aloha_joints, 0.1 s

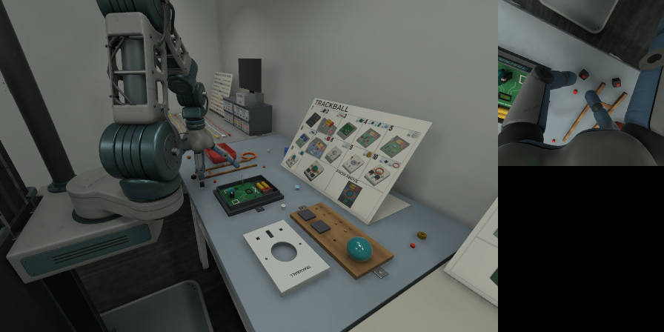R joints 48 -107 10 129 0 41 -13, 325 128 860, 0 0 -100, 31 95 0, 26, tips 0 -23 158, 124 0 138, 0 23 158, -124 0 138. Torso joints 551. Base. Camera 185 -572 1224, 37 81 -45, 90 -43 -2
[0.835, -1.859, 0.173, 2.257, 0.002, 0.714, -0.231, 0.16, 0.000, -0.023, 0.158, 0.124, 0.000, 0.138, 0.000, 0.023, 0.158, -0.124, 0.000, 0.138, 0.551, 0.000, 0.000, 0.000]

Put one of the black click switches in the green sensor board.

[0.824, -1.859, 0.184, 2.258, 0.003, 0.701, -0.260, 0.16, 0.000, -0.022, 0.157, 0.124, 0.000, 0.139, 0.000, 0.023, 0.157, -0.124, 0.000, 0.138, 0.551, 0.000, 0.000, 0.000]
